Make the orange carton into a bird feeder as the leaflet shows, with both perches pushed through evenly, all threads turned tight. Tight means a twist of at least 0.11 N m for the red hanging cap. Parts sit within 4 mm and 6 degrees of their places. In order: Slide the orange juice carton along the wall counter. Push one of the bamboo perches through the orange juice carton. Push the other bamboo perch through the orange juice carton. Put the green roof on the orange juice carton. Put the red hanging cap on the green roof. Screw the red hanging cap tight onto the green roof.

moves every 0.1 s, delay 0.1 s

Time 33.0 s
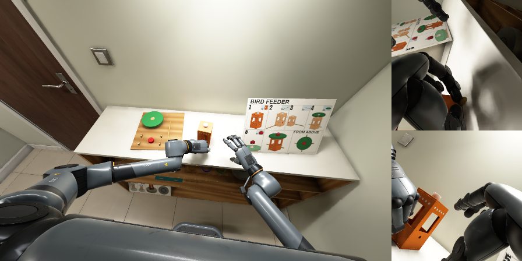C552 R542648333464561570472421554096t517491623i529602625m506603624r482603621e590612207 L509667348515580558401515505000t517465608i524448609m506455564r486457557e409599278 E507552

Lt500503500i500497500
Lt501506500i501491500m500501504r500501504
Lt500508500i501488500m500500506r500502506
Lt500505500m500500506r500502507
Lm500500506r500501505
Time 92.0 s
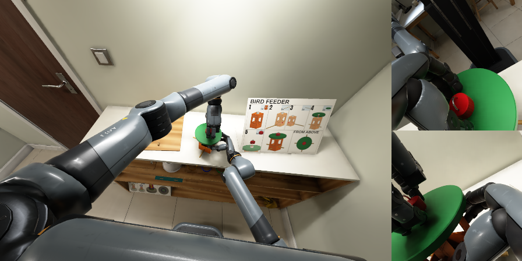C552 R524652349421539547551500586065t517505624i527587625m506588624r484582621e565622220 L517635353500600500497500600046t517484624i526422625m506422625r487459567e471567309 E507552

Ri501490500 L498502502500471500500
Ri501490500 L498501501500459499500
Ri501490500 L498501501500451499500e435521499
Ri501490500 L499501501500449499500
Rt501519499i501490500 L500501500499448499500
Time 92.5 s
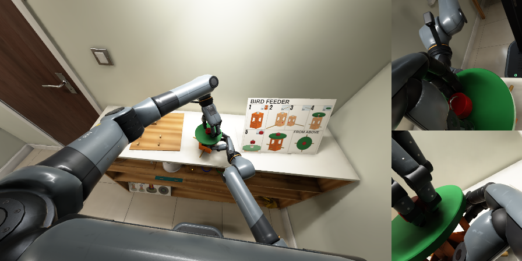C552 R524652349421539547551500586065t517505624i527587625m506588624r484582621e566622220 L516635354499600501435499576046t517484624i526422625m506422625r487459567e449575310 E507552

Ri501490500 L500501500500448499500
Ri501490500 L500501500500448499500
Ri501490500 L500501500500449499500
Ri501490500 L501501500500449499500
Ri501490500 L501501500500449499500
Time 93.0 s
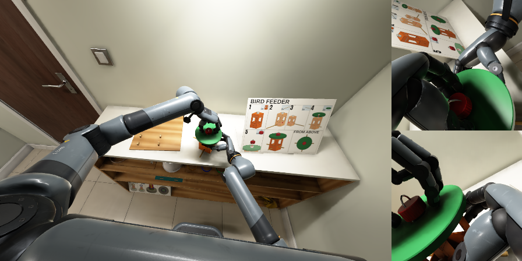C552 R524652349421539546551500586065t517505624i527587625m506588624r484582621e566622220 L516635354499600500401499489046t517484624i526422625m506422625r487459567e424583301 E507552

Ri501490500 L501501500501449499500
Ri501490500 L501501500501449499500
Ri501490500 L501501500500449500500
Ri501490500 L501501500500448500500
Ri501490500 L501501501501448500500
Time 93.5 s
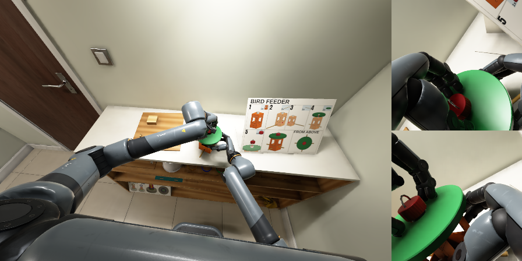C552 R524652349421539547551500586065t517505624i527587625m506588624r484582621e566622220 L516635353500600499451499413046t517484624i526422625m506422625r487459567e423596291 E507552

Ri501490500 L501501501501449501500
Ri501490500 L501501500500448501500e549511498
Ri501490500 L501501500500448501500
Ri501490500 L500501500500454502500
Ri501490500 L500501499499465502500
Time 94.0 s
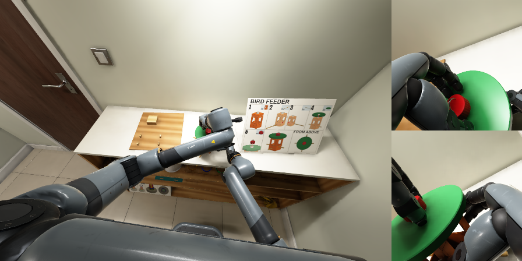C552 R524652349421539547551500586065t517505624i527587625m506588624r484582621e565622220 L516635354501600500543500410046t517484624i526422625m506422625r487459567e446605288 E507552

Ri501490500 L500501499500477501500
Ri501490500
Ri501490500
Ri501490500
Ri501490500
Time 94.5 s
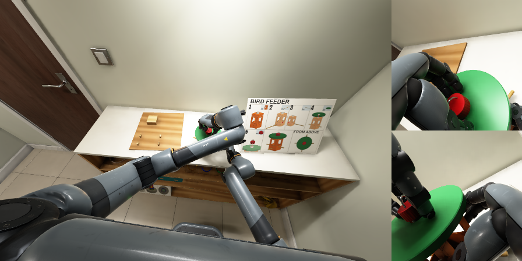C552 R524652349421539547551500586065t517505624i527587625m506588624r484582621e565622220 L516635353500600501566500425046t517484624i526422625m506422625r487459567e458605287 E507552

Ri501490500 L500501501t500494500i499506500m500506500
Ri501490500 L499501502499500500500t500489500i499511500m500511500
Ri501490500 L499501503t500488500i499512500m500512500
Ri501490500 Lt500488500i499512500m500512500
Ri501490500 Lt500500499i499506500m500505500
Ri501490500 Lt500495498i500502499m500502499
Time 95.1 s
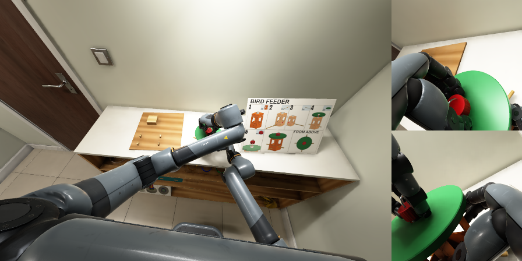C552 R524652349421539547551500586065t517505624i527587625m506588624r484582621e565622220 L516635354500600500566499425027t517477625i525434625m506433625r487459567e458604288 E507552

Ri501490500 L500501500500504501500t501488497i500503498m500503498r500500498
Ri501490500 L500501500500513500500t502481496i500505498m500506497r500500497e485500502
Ri501490500 L500501501500524500500t501481496i499507498m500507497
Ri501490500 L499501501500534500500t501484496r500500497
Ri501490500 L499501501500539500500t501483496r500500497
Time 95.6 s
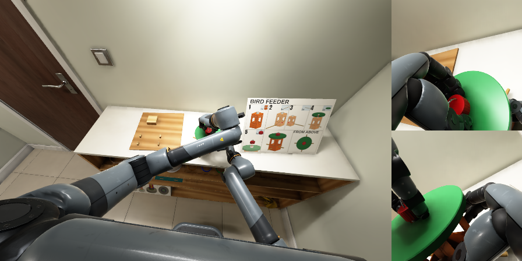C552 R523652349421539547551500586065t517505624i527587625m506588624r484582621e565622220 L516635354500600500550500414025t517476624i525435625m506434625r487459564e452605288 E507552

Ri501490500 L499500501500542500500r500500497e456495503
Ri501490500 L499500501500542499500t500483496r500500497
Ri501490500 L499500501500542499500
Ri501490500 L499500501501542499500r500499497
Ri501490500 L499500501501542500500e469481507
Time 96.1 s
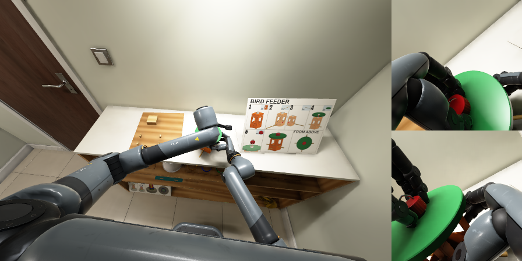C552 R524652349421539547551500586065t517505624i527587625m506588624r484582621e565622220 L516635354500600499477499403025t518476624i525435625m506434625r487459560e431602289 E507552

Ri501490500 L499500502501543500500
Ri501490500 L499500502500543499500t499483496r500499499
Ri501490500 L499501502500542499500
Ri501490500 L499501503500542499500
Rt500518499i501490500 L499501503500542499500
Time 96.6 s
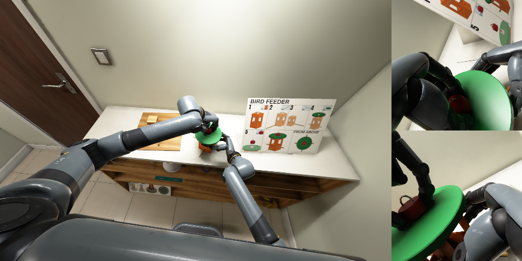C552 R524652349421539547551500586065t517506624i527587625m506588624r484582621e565622220 L516635353499600499415499447025t518476624i525435625m506434625r487458557e420590295 E507552

Ri501490500 L499501503501542499500
Ri501490500 L500501503501542499500
Ri501490500 L500501503500543500500t497484496i499508498m500508497r500499499
Ri501489500 L500502502500542500500
Ri501490500 L501502502500542499500
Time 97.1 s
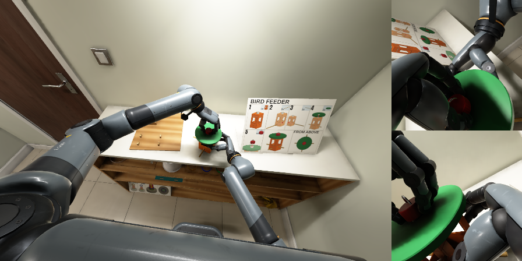C552 R524652349421539547551500586065t518506624i527587625m506588624r484582621e565622220 L516635354499600499403499522025t519475624i525434625m506434625r486457557e428580305 E507552

Rt499518499i501490500 L501502502500543499500
Ri501489500 L501502502500543500500
Ri501489500 L501502501500538500500
Ri501489500 L501502501500529500500
Ri501490500 L501502501500519500500t496485496
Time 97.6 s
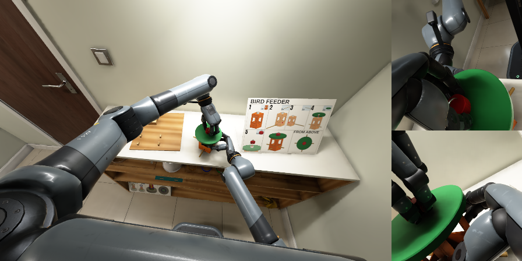C552 R524652349421539547551500586065t518506624i527587625m506588624r484582621e564622220 L516635354499600499444500583025t518475624i525434625m506433625r486457556e450573311 E507552

Ri501490500
Ri501490500 L502502501501503499500
Ri501489500
Ri501489500
Ri501489500 Lt498492498i500504499m500505498
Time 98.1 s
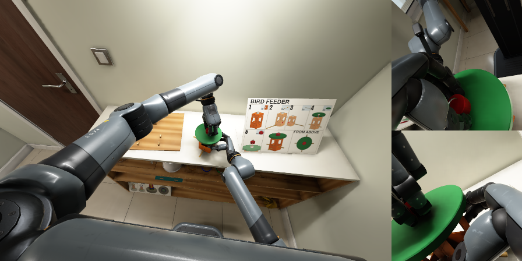C552 R524652349421539547551500586065t518506624i527588625m506588624r484582621e565622220 L516635354500600500459500591025t517475624i525434625m506433625r486457556e456572311 E507552

Ri501490500 L502502501t501500500i500501500m500501500
Rt498518499i501490500 Lt500501500i500499500m500499500
Ri501490500 L501502501500500500500t500502500i500498500m500498500
Ri501490500 Lt499502500i500498500m500498500
Rt499518499i501490500 Lt499503500i500498500m500497500
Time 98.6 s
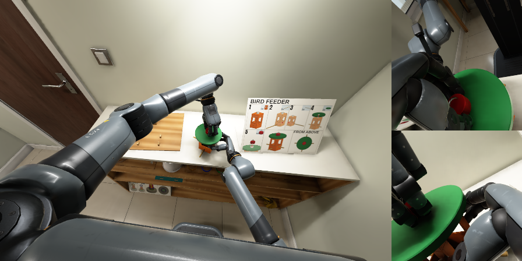C552 R524652349421539547551500586065t517506624i527587625m506588624r484582621e565622220 L516635354500600499459500591029t518476624i525431625m506431625r486457556e456572311 E507552

Ri501490500 Lt499509500i501491500m500491500r500502504
Ri501490500 Lt499512499i501488499m500488499r500501505
Rt500518500i501490500 Lt499512500i501488499m500489499r500501505
Ri501490500 Lr500501505
Ri501490500 Lt499504500i500499500r500501505
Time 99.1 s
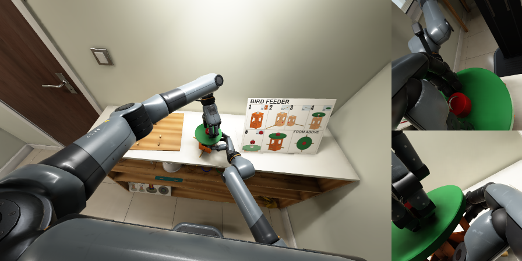C552 R524652349421539547551500586066t517505624i527587625m506588624r484582621e565622219 L516635354500600499459500591052t517487623i527419624m506419624r487458561e456571311 E507552

Rt500519499i501490500 Lt500498500i500500501r500501504
Ri501490500 Lt500489499i500504500m500503500r500501501
Ri501490500 Lt501483499i499507500m500506500r500500497
Ri501490500 Lt501482498i499508499m500508499
Ri501490500 Lt501487498i499507499m500507499r500500497
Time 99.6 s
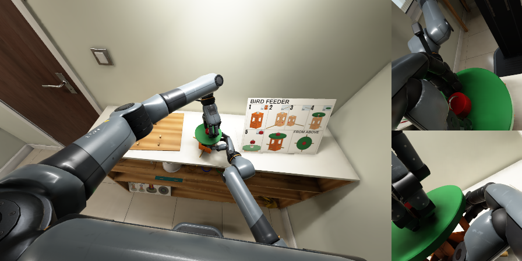C552 R524652349421539547551500586065t517505624i527587625m506588624r484582621e565622220 L516635354500600500459500591039t517478623i526423624m506421624r487459564e456571311 E507552

Ri501490500 Lt500493499i500505500r500500497
Ri501490500 Lt500497500m500502500
Ri501490500 L501501499500495500500t500513502i500494501m500496502r500500505
Ri501490500 L501501499500485500500t500516502i501493501
Ri501490500 L501501500500471500500t500516501i501493501m500496501
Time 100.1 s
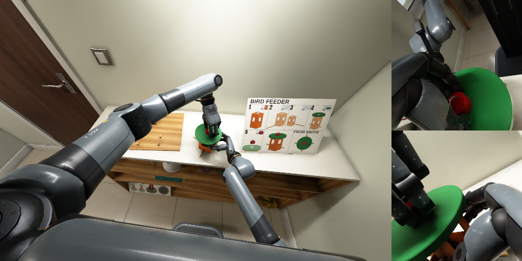C552 R524652349421539546551500586065t517505624i527587625m506588624r484582621e565622220 L516635354499600500454500589036t517478623i526425624m506425624r487460564e455572311 E507552

Ri501490500 L499501501500458500500t500511500e450515493
Ri501490500 L499501501500451499500t500504500i500498500
Ri501490500 L500501501500449499500t500496500
Ri501490500 L500501500500448499500t500494500
Ri501490500 L501501500500448499500i500501500
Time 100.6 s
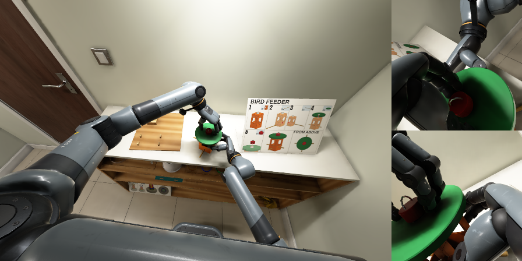C552 R524652349421539546551500586065t517505624i527587625m506588624r484582621e566622220 L516635354499600500404499527051t517489624i527420625m506422625r487459566e432579306 E507552

Rt501519499i501490500 L501501499500450499500
Ri501490500 L501501499500450499500
Ri501490500 L501501500500451499500t500499500i500501500
Ri501490500 L501501500500450500500
Ri501490500 L501501500500449500500
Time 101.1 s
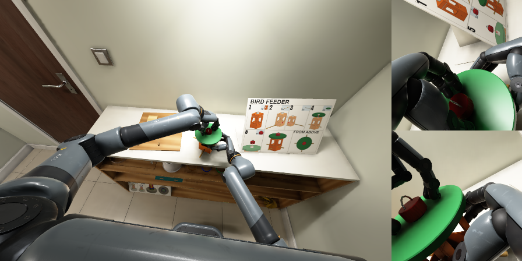C552 R524652349421539546551500586065t517505624i527587625m506588624r484582621e566622220 L516635354500600499421499439047t517485624i526421625m506422625r487459566e419588296 E507552

Ri501490500 L501501500501448500500
Ri501490500 L501501500501448501500
Ri501490500 L500501501500448501500e542517497
Ri501490500 L500501501500448501500
Ri501490500 L500502500500448501500i500501500
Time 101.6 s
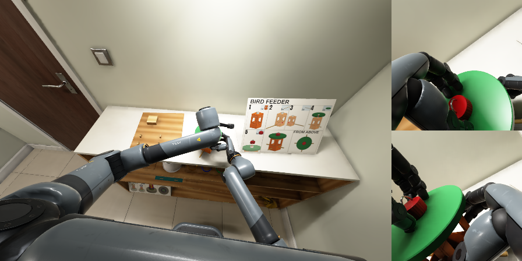C552 R524652349421539546551500586065t517505624i527587625m506588624r484582621e565622220 L516635354500600499505499400046t517485624i526422625m506422625r487459566e434601291 E507552

Ri501490500 L501502499500453501500
Ri501490500 L500502499500463501500e539499500
Ri501490500 L500502500500476501500
Ri501490500 L499502501500489501500
Ri501490500
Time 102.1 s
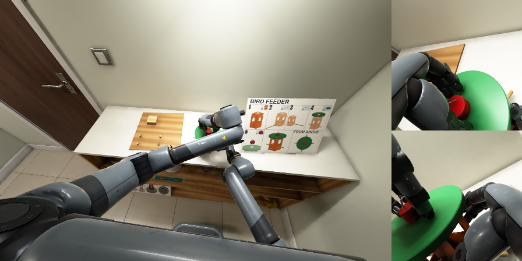C552 R523652349421539546551500586065t517505624i527587625m506588624r484582621e565622220 L516635354500600500565500424046t516485624i526423625m506422625r487459566e455603290 E507552

Ri501490500 L499502500499499500500
Ri501490500
Ri501490500 Li500499499
Ri501490500 Lt500495500i499505500m500505500
Ri501490500 L500501500t500489500i499511500m500511500
Ri501490500 Lt500488500i499511500m500512500
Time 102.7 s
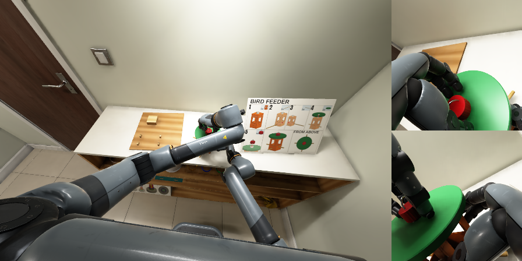C552 R524652349421539546551500586065t517505624i527587625m506588624r484582621e565622220 L516635354500600500566500425045t517484624i526424624m506423625r487459566e456603290 E507552

Ri501490500 Lt500488500i499512500m500512500
Ri501490500 Lt500500499i500505500m500505500
Ri501490500 L499502500t501496499i500501500m500501499
Ri501490500 L500502500500504500500t501489497i500502498m500503498r500500498
Ri501490500 L500502500500512500500t502482496i500505498m500505497r500500497
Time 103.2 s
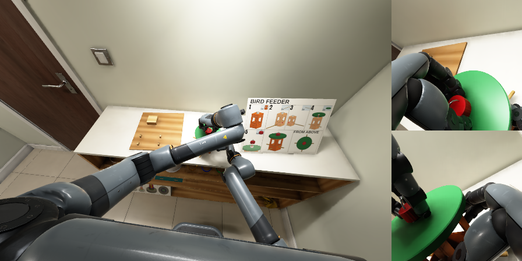C552 R524652349421539546551500586066t517505624i527587625m506588624r484582621e565622220 L516635354500600499566500425027t516478624i525435625m506434625r487459566e456603290 E507552

Ri501490500 L500501500500522500500t501482495i499507498m500507497
Ri501490500 L499501500500532500500t501483496m500508497r500500497
Ri501490500 L499501501500539500500i499508498r500500497e458497503
Ri501490500 L499501501500542500500
Ri501490500 L499501501500542499500r500500497
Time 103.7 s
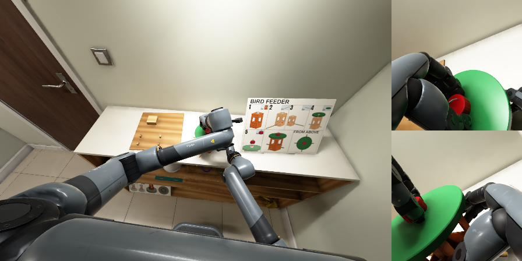C552 R524652349421539547551500586065t517505624i527587625m506588624r484582621e565622220 L516635354500600499526500403025t517475624i525434624m506434624r487459562e443603291 E507552

Ri501490500 L499501501500542499500e461487502
Ri501490500 L500501501501542500500
Ri501490500 L500501501501542500500t500483496r500499498
Ri501490500 L499501501500542499500
Ri501490500 L499501501500542499500
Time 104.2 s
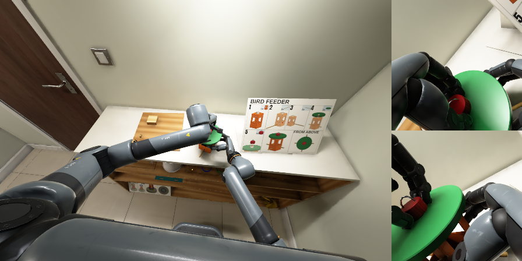C552 R524652349421539547551500586065t517505624i527587625m506588624r484582621e565622220 L516635354499600499450499413025t518475624i525434624m506434624r487459559e424596292 E507552

Ri501490500 L500501501501542499500t499484496r500499499
Ri501490500 L500501502501542499500
Ri501490500 L500501502500541499500
Ri501490500 L500502502500541499500
Ri501490500 L500502502501542499500
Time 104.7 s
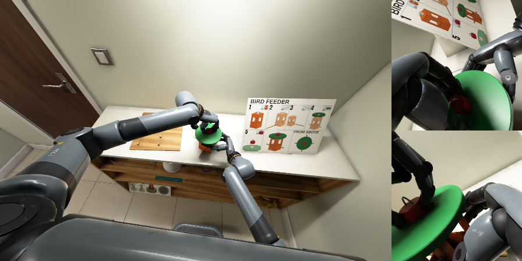C552 R524652349421539547551500586065t517506624i527587625m506588624r484582621e565622220 L516635353499600499404499473025t518475624i525434625m506434624r486458557e419582300 E507552

Ri501490500 L500502502501543499500
Ri501490500 L500502502500543499500
Ri501490500 L501502502500542500500t497484496
Ri501490500 L501502501500542500500
Ri501490500 L501502501500543499500
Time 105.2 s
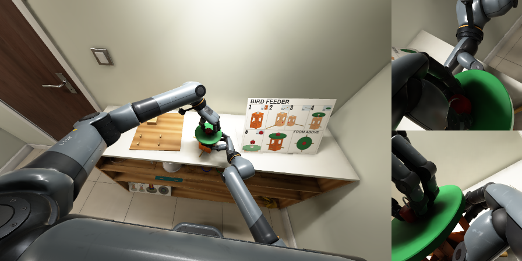C552 R524652349421539547551500586065t517506624i527587625m506588624r484582621e565622220 L516635354499600500412500548025t518475624i525434625m506434625r486458557e434576308 E507552

Rt499518500i501490500 L501502501500539499500
Ri501490500 L502503501500531500500
Ri501490500 L502503500500520500500
Rt499519499i501490500 L501503500500510500500
Ri501490500
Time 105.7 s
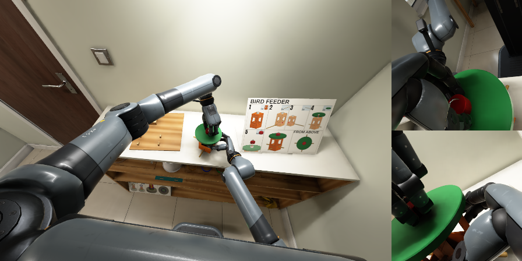C552 R524652349421539547551500586066t517505625i527587625m506588624r484582621e565622220 L516635354500600500455500589025t518475623i525434625m506434625r486458557e454571312 E507552

Ri501490500
Ri501490500
Ri501490500 Lt498491498i500505499m500504498
Ri501490500 Lt500499500i500501500m500501500
Ri501490500 Lt500501500i500499500m500499500
Ri501490500 Lt500502500i500498500m500498500
Ri501490500 Lt500502500i500497500m500498500
Ri501490500 Lt500503500i500497500m500497500
Ri501490500 Lt499508500i501490500m500491500r500501503
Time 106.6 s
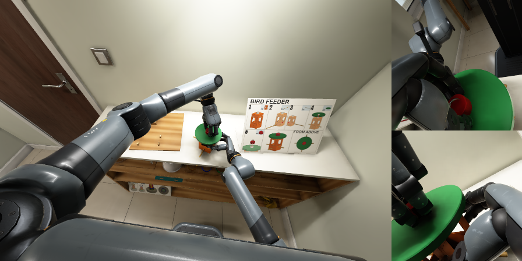C552 R524652349421539547551500586065t517506624i527587625m506588624r484582621e565622220 L516635354500600500457500590029t518477624i525432625m506432625r486458557e455571311 E507552

Ri501490500 Lt499511500i501487500m500488500r500502506
Ri501490500 Lt498511500i501488500m500489500r500502506
Ri501490500 Lt499509500i501491500m500492500r500501505
Ri501490500 Lr500500504
Ri501490500 Lt500501500i500498500m500498500r500500503
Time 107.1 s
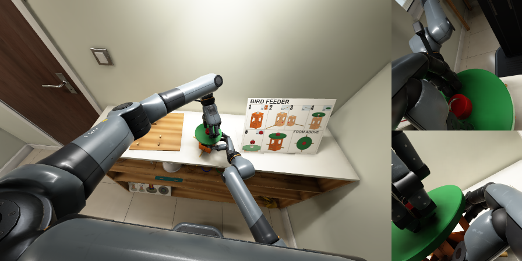C552 R524652349421539547551500586065t517506624i527587625m506588624r484582621e565622220 L516635354500600500457500590053t517488623i527418624m506419624r487460564e455571311 E507552

Ri501490500 Lt500495500i500501500m500501500
Ri501490500 Lt501488499i500505500m500504500r500500499
Ri501490500 Lt501482498i499508500m500507499r500500497
Ri501490500 Lt501482498i499508500m500507499
Ri501490500 Lt501490498i499508499m500506499r500500497
Ri501490500 Lt500494499m500503500r500500497
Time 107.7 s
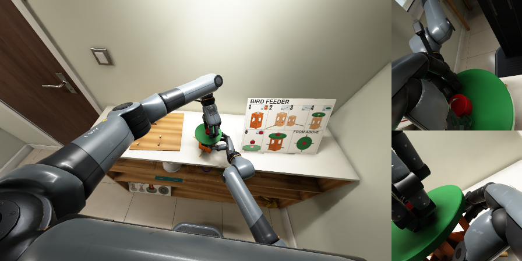C552 R524652349421539547551500586065t517506624i527587625m506588624r484582621e565622220 L516635354500600500457500590037t517476622i526421624m506424623r487460564e455571311 E507552

Ri501490500 L500502499500495500500t500497500i500504500r500500497
Ri501490500 L500501498500485500500t500499501i500501501m500500501r500500497
Ri501490500 L499501498500473500500t501500501i500499501r500499498e463509498
Ri501490500 L499501498500461499500t501501500m500499500
Ri501490500 L500502499499452499500t501499500i500499500m500501500r500499501
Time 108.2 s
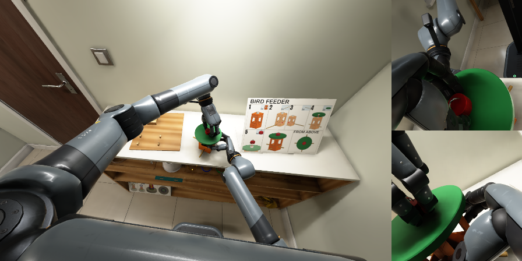C552 R524652349421539546551500586066t517505624i527587625m506588624r484582621e565622219 L516635354499600500439499579032t516476623i526428624m506427624r487459559e446573311 E507552

Ri501490500 L501502499499449499500r500500502
Ri501490500 L501501499500449499500r500500503
Ri501490500 L502501499500450499500t501500500r500501503
Ri501490500 L502501499500451499500m500499500
Ri501490500 L503501499500452499500r500500502
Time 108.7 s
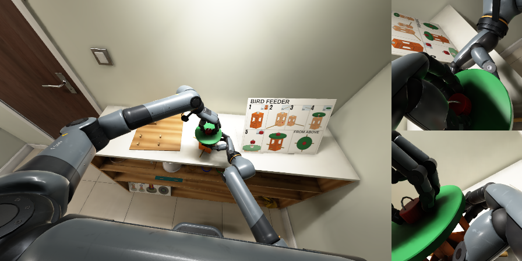C552 R524652349421539546551500586065t517505624i527587625m506588624r484582621e566622220 L516635353499600500400499500032t516476623i526427624m506428624r487459562e422579303 E507552

Ri501490500 L503501499500451499500
Ri501490500 L503501500500450499500r500500502
Ri501490500 L503501501500449499500
Ri501490500 L502501502500449500500
Ri501490500 L502501501501449500500
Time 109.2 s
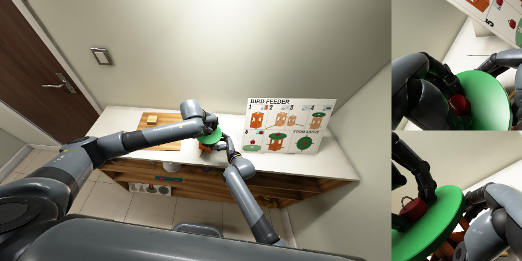C552 R524652349421539546551500586065t517505624i527587625m506588624r484582621e566622220 L517635353500600499440499420034t516477623i526427624m506427624r487460565e421591295 E507552

Ri501490500 L502502502501449501500t500503500r500500502e540518497
Ri501490500 L501502502500449501500t500508500i501494500m500495500
Ri501490500 L501502502500448501500t501509500r500500501
Rt500519499i501490500 L500502501500452501500i501493501m500496501
Ri501490500 L500502501500461501500t500502501m500498501
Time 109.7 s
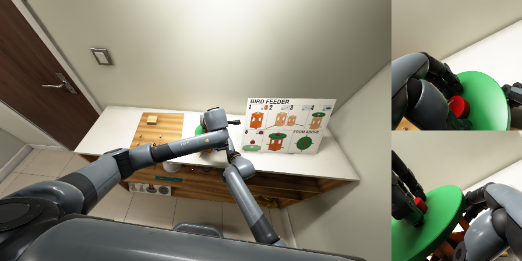C552 R524652349421539546551500586065t517505624i527587625m506588624r484582621e565622220 L517635354501600499529499404044t517484623i526424624m506423624r487460567e442601292 E507552

Ri501490500m500493500 L499502500500473501500t500499500e528497500
Ri501490500 L499502500499486501500t500498500
Ri501490500
Ri501490500
Ri501490500 Li500501499
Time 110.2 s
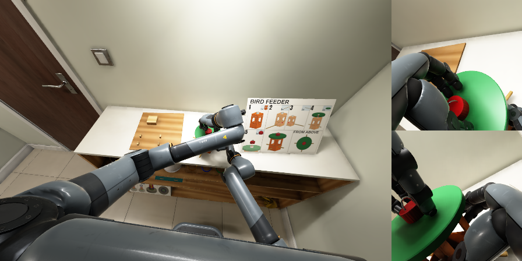C552 R524652349421539546551500586066t517505624i527587625m506588625r484582621e565622220 L517635354500600500566500425048t517485623i527420625m506421625r487460567e455601292 E507552

Ri501490500 L499502500t500496500i500504499m500504500
Ri501490500 L498500500t500491500i499510500m500509500
Ri501490500 L498498500500499499500t500489500i499512500m500512500
Ri501490500 Lt500489500i499511500m500512500
Ri501490500 L499499500t500496500i499509500
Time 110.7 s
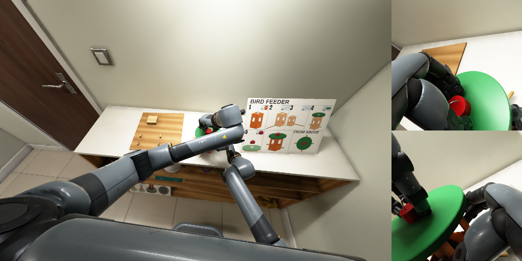C552 R524652349421539546551500586066t517505624i527587625m506588625r484582621e565622220 L516635354501600500566499425029t517477624i526431625m506431625r487460567e455601292 E507552

Ri501490500 Lt500496499i500500499m500501499r500500499
Rt501519499i501490500 L500500500500503500500t501490497i500501499m500503497r500500497
Ri501490500 L500500500500510500500t501485496i500502499m500504497
Ri501490500 L500500500500519500500i500504499m500505497r500500497
Rt500519499i501490500 L500499500500530500500t500485496i499507498m500509497r500500497
